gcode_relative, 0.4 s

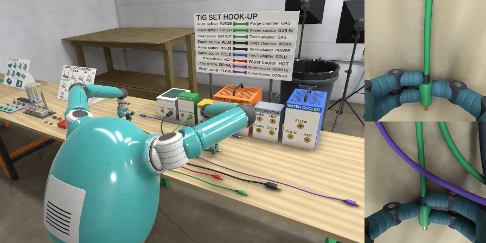R 545 -163 3, 5 -11 -99, 93 36 1, 7, tips 0 -15 129, 12 8 130, -12 11 130. L 560 497 0, -1 12 -99, -100 -6 0, 7, tips 0 14 129, 12 -9 129, -12 -11 130. Base. Camera -498 -677 762, 74 50 -44, 53 -85 -7

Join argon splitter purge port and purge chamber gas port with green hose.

T1 G91 G1 X-0.7 Y0.5 Z16.6 A0.0 B0.0 C0.0 S0.0
T1 M100 (thumb) 0.0 1.3 -0.6
T1 M100 (index) 0.0 -1.4 -0.6
T1 M100 (middle) 0.0 -0.9 -0.6
T2 G91 G1 X-3.3 Y-2.2 Z21.6 A0.0 B0.0 C0.0 S0.0
